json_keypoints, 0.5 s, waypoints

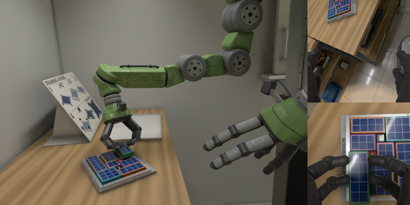R 564 -143 47, -10 43 -90, 97 23 0, 27, tips 18 -22 131, 18 22 131, -18 23 131, -18 -23 131. L 392 202 138, 38 -55 -74, -92 -14 -36, 126, tips 18 74 147, 18 -74 147, -18 -74 147, -18 74 147. Base. Camera 665 527 350, -29 -93 -23, -95 31 -5
{"right": {"points": [576.2, -194.3, 155.1, 540.8, -148.2, 47.5, 586.9, -137.2, 47.5], "thumb": [18.4, -21.7, 131.0], "index": [18.4, 21.7, 131.0], "middle": [-18.4, 23.0, 131.0], "ring": [-18.4, -23.0, 131.0]}, "left": {"points": [346.7, 268.3, 227.0, 324.7, 191.4, 111.4, 459.2, 212.0, 164.5], "thumb": [18.4, 74.0, 146.6], "index": [18.4, -74.1, 146.5], "middle": [-18.4, -74.1, 146.5], "ring": [-18.4, 74.1, 146.5]}, "base": [0.0, 0.0, 0.000]}

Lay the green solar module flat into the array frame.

{"right": {"points": [577.9, -193.1, 143.2, 541.9, -147.3, 35.6, 588.1, -136.3, 35.3], "index": [18.4, 22.0, 131.1], "middle": [-18.4, 9.0, 125.0], "ring": [-18.4, -10.9, 125.9]}, "left": {"points": [346.3, 268.0, 226.8, 324.4, 191.1, 111.2, 458.9, 211.7, 164.4]}, "base": [-0.2, -0.1, 0.000]}
